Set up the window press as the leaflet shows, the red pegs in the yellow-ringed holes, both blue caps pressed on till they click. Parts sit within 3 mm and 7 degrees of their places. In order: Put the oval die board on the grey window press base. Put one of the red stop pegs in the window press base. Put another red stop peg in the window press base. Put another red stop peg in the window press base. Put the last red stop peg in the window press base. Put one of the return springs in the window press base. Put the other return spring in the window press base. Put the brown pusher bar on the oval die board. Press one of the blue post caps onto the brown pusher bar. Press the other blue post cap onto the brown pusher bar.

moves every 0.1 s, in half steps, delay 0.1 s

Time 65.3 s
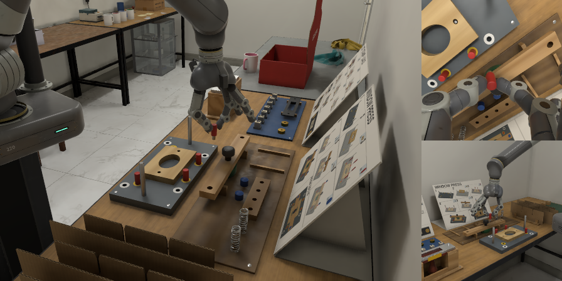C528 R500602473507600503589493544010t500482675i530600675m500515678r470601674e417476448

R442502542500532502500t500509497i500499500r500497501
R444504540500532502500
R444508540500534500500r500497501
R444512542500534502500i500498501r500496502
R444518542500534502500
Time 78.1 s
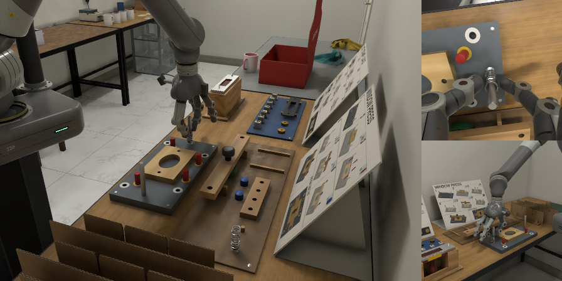C528 R485619499502600504550495586028t500473676i530605672m500524678r470603672e426481454

Ri500515489r500516490
Ri500509492r500513491
R500498500i500509492r500510492
Ri500509492r500506495
R500486500i500507494r500503497
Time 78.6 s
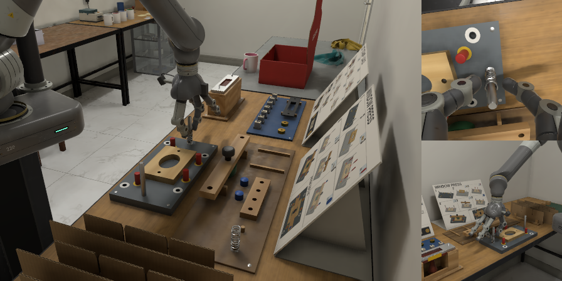C528 R485619499502600504550495586030t500472676i530619662m500526678r470622659e426481454

R500466500r500502498
R499440494i500504497
R503418483
R512422460500498500500i500501499
R520448426500496500500i500501499
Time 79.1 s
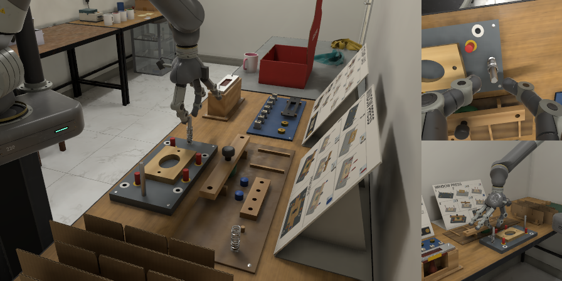C528 R486603495503600504549495587030t500472676i530625657m500526678r470624657e415475451

R526478402500496500500
R527498394500496502500
R527508394498496502500
R529514394498496500500
R527514394500496500500
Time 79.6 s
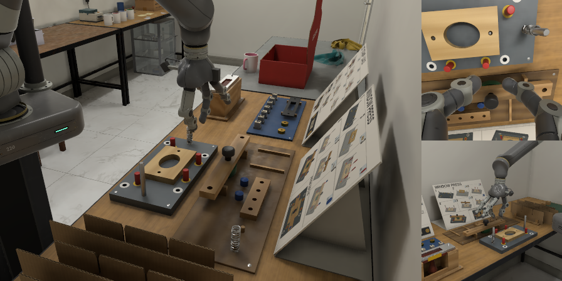C528 R494601466502600504545495589030t500472676i530625657m500526678r470624657e414475441

R527514394500496500500
R527514396500496500500
R527514396498494500500
R527514394
R527516394500496498500
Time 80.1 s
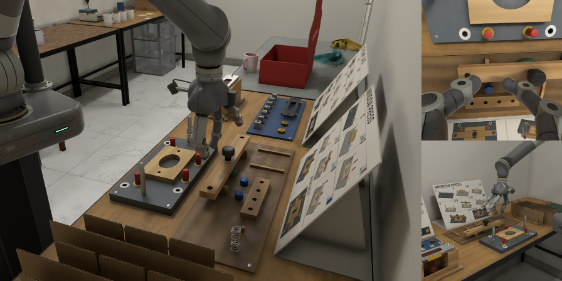C528 R501605440502600504541495591030t500472676i530625657m500526678r470624657e418478432

R527514396500496498500
R527514396500496500500
R527514396500496500500
R527516394498496500500
R526518398498496498500
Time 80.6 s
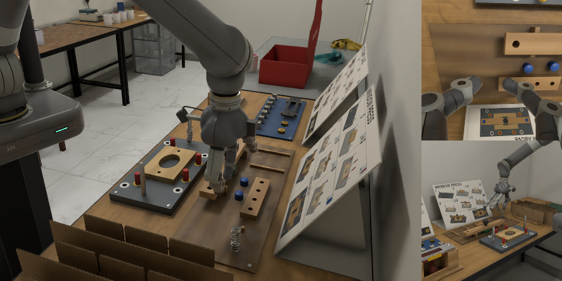C528 R509609411502600505537495593030t500472676i530625657m500526678r470624657e424486419

R525520405500496498500
R519522422500496500500
R512526449
R506522477
R503510491
